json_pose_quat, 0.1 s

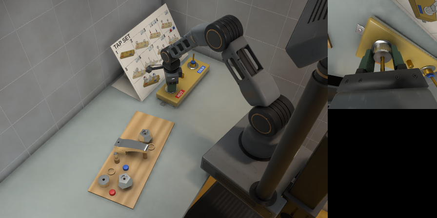R 553 -38 911, 0 0 -100, 79 -62 0, 44. Base. Camera -149 724 1938, 46 -47 -76, -72 -70 0
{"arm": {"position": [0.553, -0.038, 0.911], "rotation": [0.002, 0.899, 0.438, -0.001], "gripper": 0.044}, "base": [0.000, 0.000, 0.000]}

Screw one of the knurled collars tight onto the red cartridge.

{"arm": {"rotation": [0.001, 0.926, 0.377, 0.001], "gripper": 0.034}, "base": [0.000, 0.000, -0.001]}
